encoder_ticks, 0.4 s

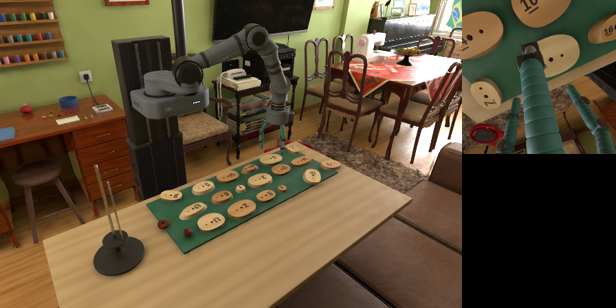R joints -17 -53 60 97 -9 27 49, 342 406 858, 1 -2 -100, 28 -96 2, 105. Torso joints 864. Base. Camera 1218 -492 1526, -70 52 -49, 59 80 -1
1853,1441,2731,3154,1945,2360,2608,105,864,0,0,2048

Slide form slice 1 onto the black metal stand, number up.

1854,1458,2806,3118,1954,2318,2601,86,864,0,0,2048
